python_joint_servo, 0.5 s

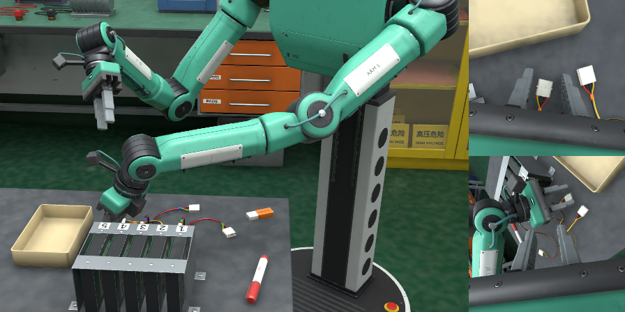R joints 30 21 0 105 -124 95 34, 653 -248 1074, 46 57 -68, -5 -75 -66, 28. L joints 59 -14 -46 32 -131 67 -49, 747 -155 881, 13 -42 -90, -98 -19 -5, 37. Torso joints 728. Camera 1448 716 1607, -71 -54 -45, -61 79 1
right.servo_j([0.526, 0.363, 0.001, 1.831, -2.162, 1.662, 0.596])
right.gripper.move(0.028)
left.servo_j([1.038, -0.245, -0.796, 0.563, -2.283, 1.164, -0.847])
left.gripper.move(0.037)
torso.move(0.728)

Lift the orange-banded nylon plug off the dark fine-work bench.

left.servo_j([1.041, -0.263, -0.797, 0.501, -2.274, 1.125, -0.881])
